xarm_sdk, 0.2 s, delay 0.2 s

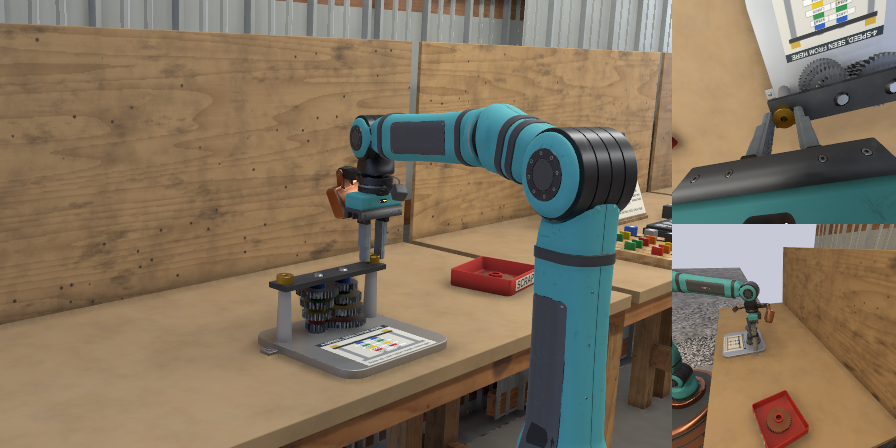R 578 -202 141, 0 0 -100, 8 100 0, 29. Camera -459 1051 525, 66 -73 -20, -74 -67 3
arm.set_servo_cartesian([577.5, -202.3, 140.6, -179.9, -0.2, 175.2])
arm.set_gripper_position(221)

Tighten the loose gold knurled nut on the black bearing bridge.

arm.set_servo_cartesian([577.2, -202.3, 140.0, -179.9, -0.2, 118.4])
arm.set_gripper_position(0)
